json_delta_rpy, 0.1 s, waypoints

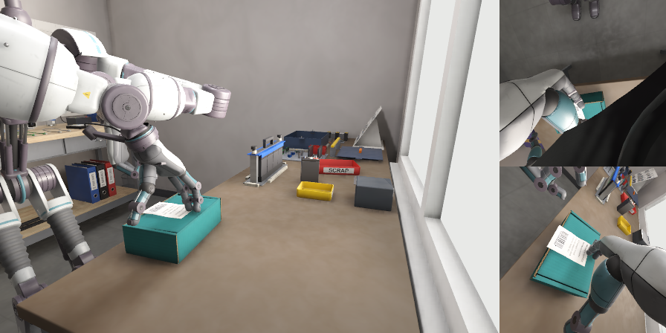R 677 -8 99, 20 -19 -96, -4 98 -21, 119, tips 21 -29 142, 30 145 144, 6 146 145. L 513 108 159, 80 38 -46, 31 39 87, 15, tips 21 -33 153, 23 -83 155, 9 -54 92. Base. Camera 1136 -409 364, -50 83 -26, 86 52 0

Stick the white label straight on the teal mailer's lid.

{"right": {"position": {"x": 2.2, "y": -2.6, "z": -5.8}, "rotation": {"roll": -2.1, "pitch": -0.2, "yaw": -0.5}, "thumb": {"thumb_x": 0.0, "thumb_y": 0.3, "thumb_z": -0.3}, "index": {"index_x": 0.9, "index_y": -1.2, "index_z": 1.1}, "middle": {"middle_x": -0.2, "middle_y": 0.4, "middle_z": 0.0}}, "left": {"position": {"x": 14.5, "y": -46.5, "z": -51.8}, "grip": 0.12, "thumb": {"thumb_x": 0.1, "thumb_y": 0.2, "thumb_z": 0.0}, "index": {"index_x": 0.0, "index_y": -0.2, "index_z": 0.1}, "middle": {"middle_x": 0.0, "middle_y": 0.0, "middle_z": 0.1}}, "base": {"forward": 0.5, "left": 0.1, "turn_left": 0.0}}
